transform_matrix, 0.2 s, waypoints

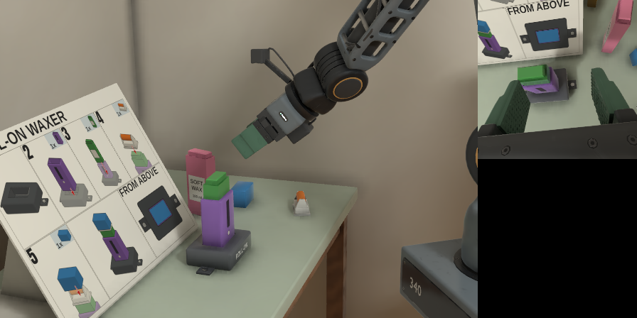R 343 -329 198, 66 -42 -62, -54 -84 1, 71. Base. Camera 667 886 569, -23 -92 -31, -97 25 -3
matrix: 0.529 -0.538 0.657 0.343 -0.331 -0.843 -0.424 -0.329 0.781 0.007 -0.624 0.198; gripper: 0.071
base: 0.000 0.000 0.000

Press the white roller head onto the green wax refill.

matrix: 0.577 -0.417 0.702 0.270 -0.247 -0.909 -0.337 -0.390 0.779 0.021 -0.627 0.175
base: 0.000 0.000 -0.001
